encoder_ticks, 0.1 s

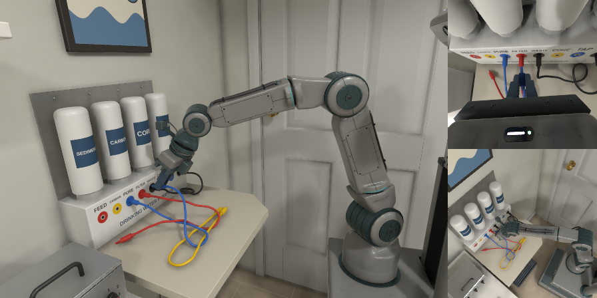R joints -32 13 -16 91 -6 42 25, 632 167 114, 58 5 -82, -4 -100 -9, 12. Torso joints 251. Base. Camera 215 768 424, 33 -90 -29, -94 -33 -6
1679,2199,1867,3083,1980,2525,2335,12,251,0,0,2048

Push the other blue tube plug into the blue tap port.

1707,2169,1846,3126,1958,2503,2319,0,251,0,0,2048
